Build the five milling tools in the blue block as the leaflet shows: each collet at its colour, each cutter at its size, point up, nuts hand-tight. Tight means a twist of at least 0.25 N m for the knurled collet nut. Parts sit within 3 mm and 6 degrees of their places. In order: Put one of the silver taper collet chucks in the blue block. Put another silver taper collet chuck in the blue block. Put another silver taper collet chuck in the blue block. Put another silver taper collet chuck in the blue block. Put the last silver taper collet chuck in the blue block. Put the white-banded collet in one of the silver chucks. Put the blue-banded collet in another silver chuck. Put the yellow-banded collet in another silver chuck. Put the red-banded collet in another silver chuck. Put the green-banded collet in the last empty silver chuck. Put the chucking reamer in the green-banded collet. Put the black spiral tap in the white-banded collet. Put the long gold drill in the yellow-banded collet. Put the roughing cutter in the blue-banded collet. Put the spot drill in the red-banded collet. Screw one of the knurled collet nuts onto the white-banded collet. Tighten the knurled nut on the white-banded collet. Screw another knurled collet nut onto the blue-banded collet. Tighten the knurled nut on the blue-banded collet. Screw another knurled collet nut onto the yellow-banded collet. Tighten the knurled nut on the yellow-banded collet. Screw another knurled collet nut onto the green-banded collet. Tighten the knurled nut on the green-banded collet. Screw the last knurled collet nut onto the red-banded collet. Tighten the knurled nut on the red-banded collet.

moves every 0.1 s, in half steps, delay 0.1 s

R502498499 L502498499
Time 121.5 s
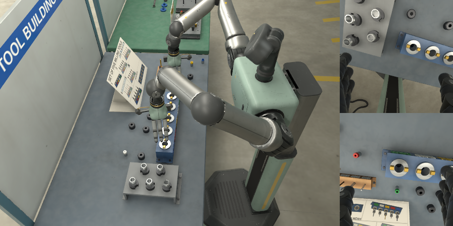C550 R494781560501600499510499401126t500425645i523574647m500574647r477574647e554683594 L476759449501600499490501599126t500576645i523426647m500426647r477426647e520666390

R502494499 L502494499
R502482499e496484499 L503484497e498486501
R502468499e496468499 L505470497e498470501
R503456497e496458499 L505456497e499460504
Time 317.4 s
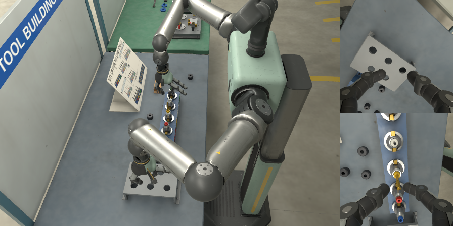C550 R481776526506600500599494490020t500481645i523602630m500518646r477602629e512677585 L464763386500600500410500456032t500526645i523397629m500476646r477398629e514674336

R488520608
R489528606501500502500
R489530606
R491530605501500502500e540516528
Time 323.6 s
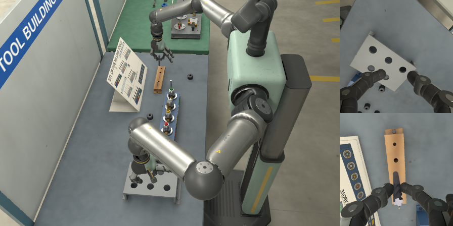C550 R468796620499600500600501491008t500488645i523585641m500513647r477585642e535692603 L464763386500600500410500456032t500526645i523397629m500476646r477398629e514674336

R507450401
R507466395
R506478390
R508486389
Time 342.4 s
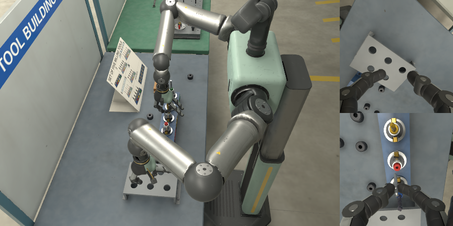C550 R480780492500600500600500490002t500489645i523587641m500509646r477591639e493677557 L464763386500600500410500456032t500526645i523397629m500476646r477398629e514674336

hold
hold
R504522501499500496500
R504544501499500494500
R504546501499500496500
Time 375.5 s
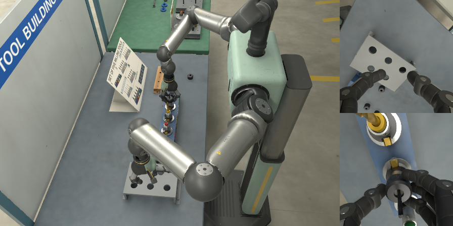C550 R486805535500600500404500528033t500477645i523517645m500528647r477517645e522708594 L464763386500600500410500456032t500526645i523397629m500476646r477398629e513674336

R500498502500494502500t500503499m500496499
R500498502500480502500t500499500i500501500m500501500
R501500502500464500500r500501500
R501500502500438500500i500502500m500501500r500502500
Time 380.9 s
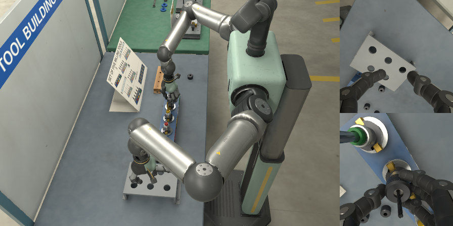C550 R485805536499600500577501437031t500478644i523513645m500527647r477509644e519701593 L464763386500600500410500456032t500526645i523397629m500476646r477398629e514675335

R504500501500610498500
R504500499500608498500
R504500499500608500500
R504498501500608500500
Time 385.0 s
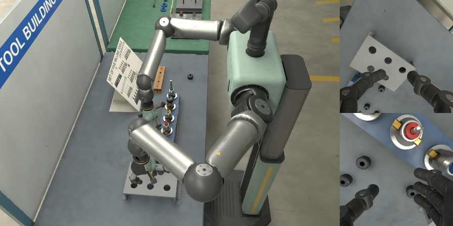C550 R459804484501600501564500423053t500464645i523535646m500534647r477534646e487691542 L464763386500600500410500456032t500526645i523397629m500476646r477398629e514675335

R460538418498408501500e490518387
R463550423498414501500e497540392
R466560434500424502500e508570407
R472566446500436502500e517584420
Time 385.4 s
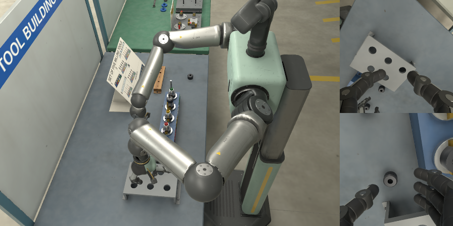C550 R449815464501600501599499486053t500464645i523535646m500534647r477534646e485699514 L464763386500600500410500456032t500526645i523397629m500476646r477398629e514674336

R485560468500458502500e519578445
R495548488499480504500e514558468
R500528500e508534485
R501508502500500502500
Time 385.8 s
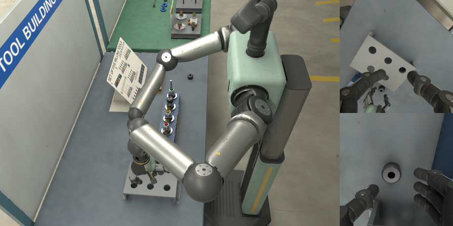C550 R446825459500600500600500506053t500464645i523535646m500534647r477534646e488710506 L464763386500600500410500456032t500526645i523397629m500476646r477398629e514674336

hold
hold
R496520509e509530490
R488542516e519556480
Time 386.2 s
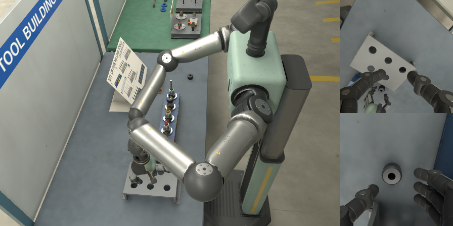C550 R446827459500600500600500506053t500464645i523535646m500534647r477534646e489714506 L464763386500600500410500456032t500526645i523397629m500476646r477398629e514674336

R492548515e523560473
R500540508e521544472
R503522503e513526479
hold
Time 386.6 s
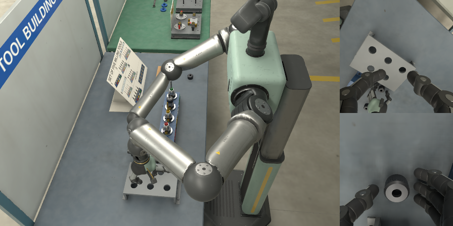C550 R444836461500600500600500506053t500464645i523535646m500534647r477534646e492722502 L464763386500600500410500456032t500526645i523397629m500476646r477398629e514674336

hold
hold
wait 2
R505498505
hold
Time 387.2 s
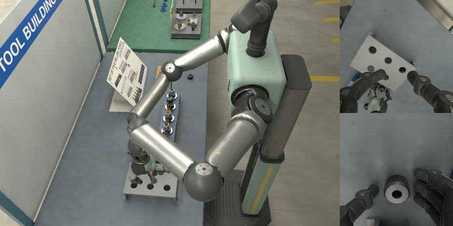C550 R444836461500600500600500506053t500464645i523535646m500534647r477534646e492723502 L464763386500600500410500456032t500526645i523397629m500476646r477398629e513674336

hold
hold
R504496499
R505496497
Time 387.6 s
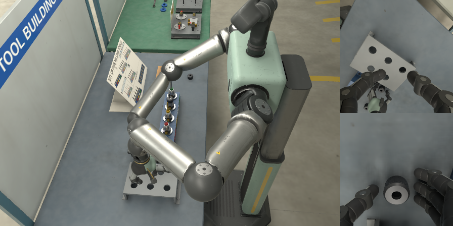C550 R444836461500600500600500506053t500464645i523535646m500534647r477534646e492723502 L464763386500600500410500456032t500526645i523397629m500476646r477398629e514674336

R505496497
hold
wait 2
Rt500503500i500497500m500497500r500497500
Rt500507500i500494500m500493500r500493500
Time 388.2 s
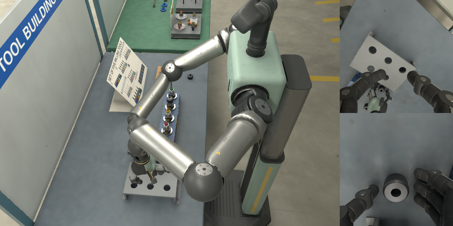C550 R444836460500600500600500506053t500464645i523535646m500534647r477534646e492723502 L464763386500600500410500456032t500526645i523397629m500476646r477398629e514674336

Rt500510500i500491500m500490500r500490500
Rt500512500i500489500m500488500r500489500
Rt500502500i500500501m500499500r500499500
Rt500505499i500499500m500498500r500498500
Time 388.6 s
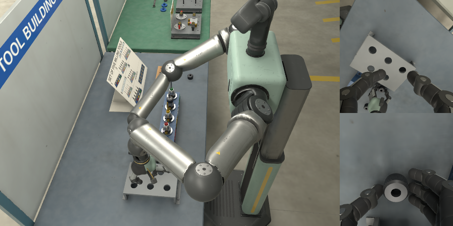C550 R444836460500600500600500506035t500473645i523525646m500525647r477524646e492723502 L464763386500600500410500456032t500526645i523397629m500476646r477398629e514674336

Rt500509497i500498499m500496498r500498499
Rt500513496i500494498m500493498r500495498
R503484503500494500500t500511497
R506456501500480500500t500510497i500495499m500489497r500495499
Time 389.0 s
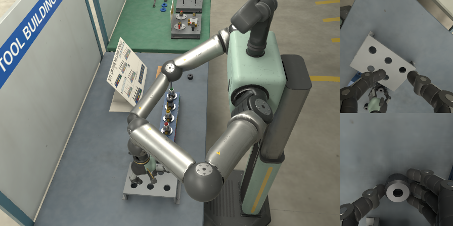C550 R444836460500600500600500506033t500476644i523523645m500527647r477522645e492723502 L464763386500600500410500456032t500526645i523397629m500476646r477398629e514674336

R508432502500456500500m500487497
R514418503500428500500t500508498
R523416506498410501500i500498500m500486497r500498500
R529424509498404500500t500509498
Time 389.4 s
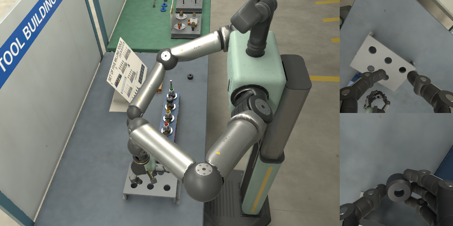C550 R446821461500600500589500546033t500477644i523519645m500528647r477518645e488711508 L464763386500600500410500456032t500526645i523397629m500476646r477398629e514674336

R533432510500402500500e488436524
R535436508500402502500
R537442507500402502500
R539444509500402500500
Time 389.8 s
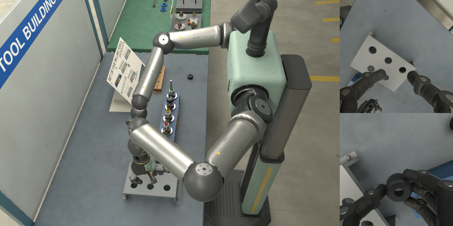C550 R453807462499600500536500593033t500477644i523519645m500528647r477517645e485695516 L464763386500600500410500456032t500526645i523397629m500476646r477398629e514674336

R541446510500402500500t500510497i500498500m500485496r500499500
R545446511500402500500
R547446511500404500500
R549446512500404500500
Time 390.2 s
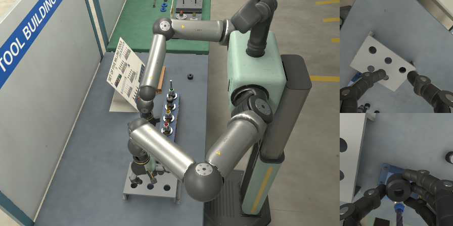C550 R462796464500600500464500593033t500477644i523518645m500528647r477516645e486678519 L464763386500600500410500456032t500526645i523397629m500476646r477398629e514674336

R554444513498402500500
R562442515498404500500m500484496r500499500
R560458517500422502500e524438502
R550488514500454500500
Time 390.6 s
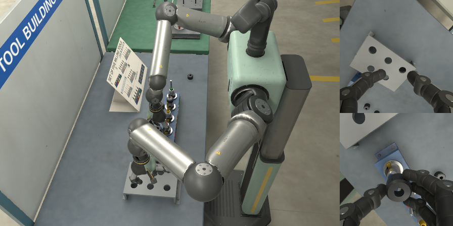C550 R474785468500600500411500546032t500477644i523518645m500527647r477516645e490662521 L464763386500600500410500456032t500526645i523397629m500476646r477398629e513674336

R531506508500480498500
R512504503
hold
hold
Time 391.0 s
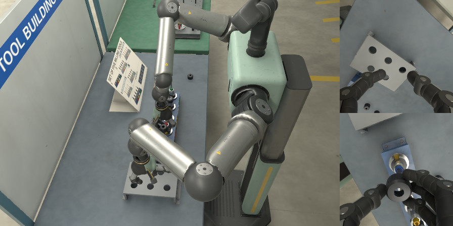C550 R479785469501600500406500533032t500477644i523518645m500527647r477515644e492658520 L464763386500600500410500456032t500526645i523397629m500476646r477398629e513674336

hold
R505500503
R502504507500500502500
R500506508
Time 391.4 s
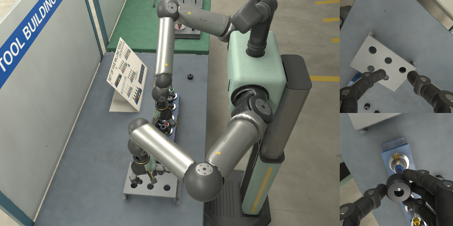C550 R479785469501600500406500533032t500477644i523518645m500527647r477515644e492658520 L464763386500600500410500456032t500526645i523397629m500476646r477398629e514674336

R501508506
R501510502
R503510503
R503510503
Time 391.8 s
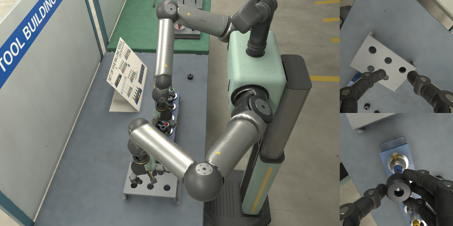C550 R479788470500600500406500533032t500477644i523518645m500527647r477515644e491660521 L464763386500600500410500456032t500526645i523397629m500476646r477398629e514674336

R501508502
R502508500
R504510501
R503510503
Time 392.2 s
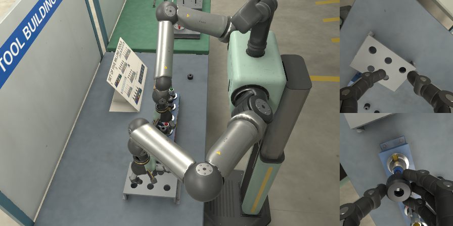C550 R479790470500600500406500533032t500477644i523518645m500527647r477515644e491662520 L464763386500600500410500456032t500526645i523397629m500476646r477398629e514674336

R501508502
R502508500
R502510500
R503510503
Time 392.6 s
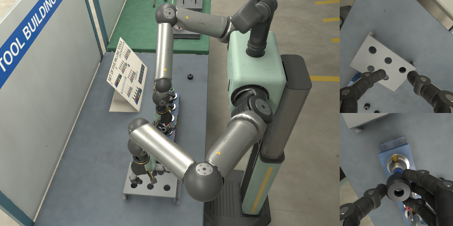C550 R479793470500600500406500533032t500477644i523518645m500527647r477515644e490663519 L464763386500600500410500456032t500526645i523397629m500476646r477398629e514674336

R503510503i500498499
R503508503
R501508502
R502508500
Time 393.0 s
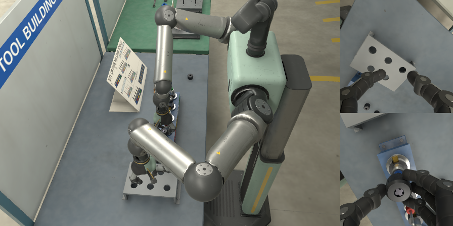C550 R479795470500600500406500533032t500477644i523518645m500527647r477515644e489665519 L464763386500600500410500456032t500526645i523397629m500476646r477398629e514674336

R502510500
R501508502
hold
R504498501
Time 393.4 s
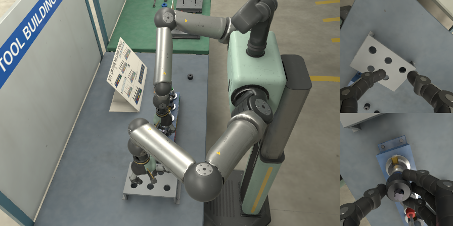C550 R478797470500600500406500533032t500477644i523517645m500527647r477515644e489667518 L464763386500600500410500456032t500526645i523397629m500476646r477398629e514674336

hold
hold
hold
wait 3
R500512502
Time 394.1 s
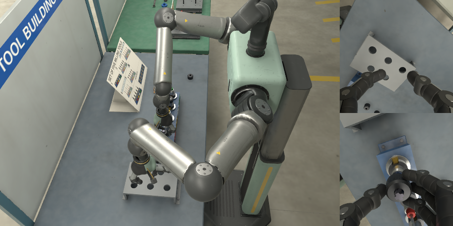C550 R479797470500600500406500533032t500477644i523517645m500527647r477515644e489667518 L464763386500600500410500456032t500526645i523397629m500476646r477398629e514674336

R500524502
R501526502
R501522502
R501518502
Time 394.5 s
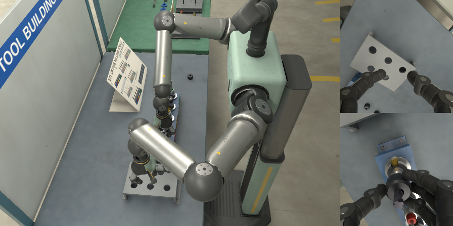C550 R478801470500600500406500533032t500477644i523517645m500527647r477515644e488671517 L464763386500600500410500456032t500526645i523397629m500476646r477398629e514674336

R501514502500504500500
R503508503500522500500
R501500502500546500500e491534527
R501500504500574500500
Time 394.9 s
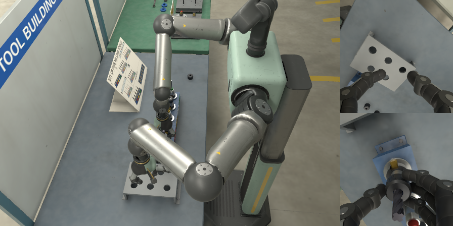C550 R478804470500600500408500539032t500477645i523517644m500527647r477515644e487674517 L464763386500600500410500456032t500526645i523397629m500476646r477398629e514674336

R501502504499596498500
R501500504500604498500
R503500505500606498500
R503502505500608498500
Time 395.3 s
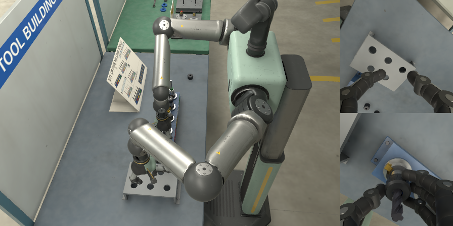C550 R478804469500600500449500586032t500476645i523517644m500526647r477515644e485682525 L464763386500600500410500456032t500526645i523397629m500476646r477398629e513674336

R502502507500606498500
R502502507500606498500
R502502507500606498500
R504502507500606498500e501530515 Le498500501
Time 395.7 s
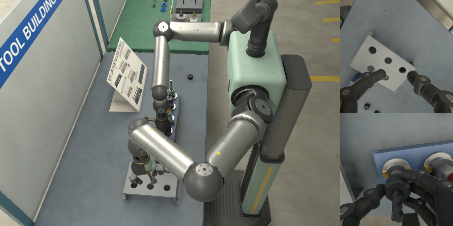C550 R478804469500600500525500597032t500476645i523516644m500526647r477515644e485689530 L464763386500600500410500456032t500526645i523397629m500476646r477398629e514674336

R504502507500604498500
R504502507500606498500
R504502507500604498500
R504502507500604498500e502524509
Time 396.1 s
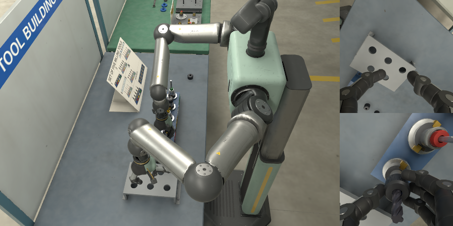C550 R478804469500600499587500550032t500475645i523516644m500525647r477515644e485696534 L464763386500600500410500456032t500526645i523397629m500476646r477398629e514674336

R505502505500606498500e501520502
R505502505502604499500
R507502506500604498500
R505502505500606498500e503524505
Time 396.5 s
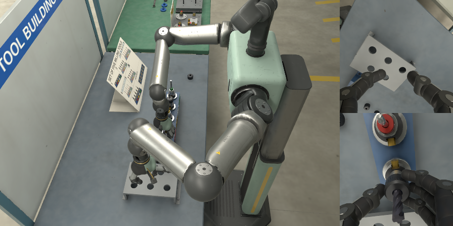C550 R478804469500600500597500474032t500476645i523516644m500525647r477515644e486701536 L464763386500600500410500456032t500526645i523397629m500476646r477398629e513674336

R505502505500606498500e501512502
R505502505500604498500e500510498
R507502506500604498500e499498496
R507502504500606498500e500504498
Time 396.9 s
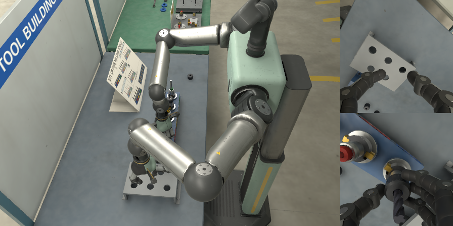C550 R478805469500600500541500409032t500476645i523516644m500526647r477515644e486704537 L464763386500600500410500456032t500526645i523397629m500476646r477398629e514674336

R505502503500606498500e499502494
R505502503500606498500e500504498
R505500503500606498500e500500500
R503502503500604498500e500500500
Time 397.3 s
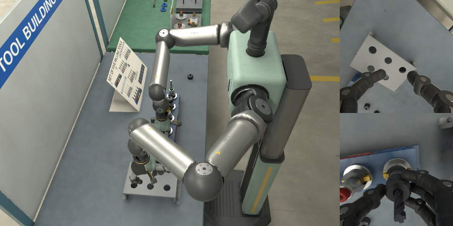C550 R478805470500600500474500403032t500476645i523516644m500526647r477515644e486704537 L464763386500600500410500456032t500526645i523397629m500476646r477398629e514674336

R503502503500600500500
R503500503500584500500
R501500504500562500500e502514500
R501502504500534498500
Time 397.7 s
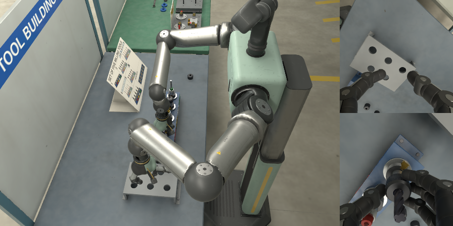C550 R478805469500600500417500444032t500477645i523517644m500527647r477515644e487706538 L464763386500600500410500456032t500526645i523397629m500476646r477398629e514674336

hold
hold
R501498502500500500500
hold
hold
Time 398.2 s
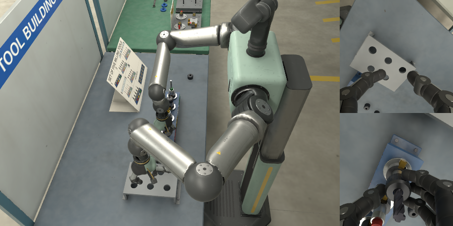C550 R478805469500600500409500458032t500477645i523517644m500527647r477515644e487707538 L464763386500600500410500456032t500526645i523397629m500476646r477398629e513674336

hold
R501498502500500500500
Rt500510498i500499500
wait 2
Rt500510497
R501502502500498500500t500505499m500493499
R501502504500492500500t500500499i500500499m500500501
R501502504500480502500t500499500i500501500m500501500r500501500
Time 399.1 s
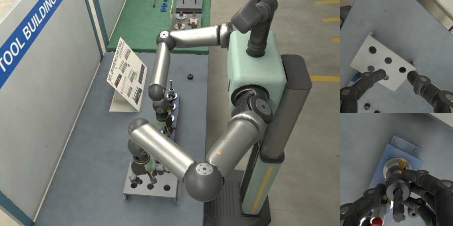C550 R478805469500600500409500457033t500476645i523517645m500527647r477515644e487707537 L464763386500600500410500456032t500526645i523397629m500476646r477398629e513674336

R501502504500464502500t500499500i500501500
R501500502500438500500t500499500i500501500m500501499r500502500
R504500501500416500500t500499500i500502500m500501500r500503500
R504498501500402502500t500495500i500506501m500505500r500507501e495470488
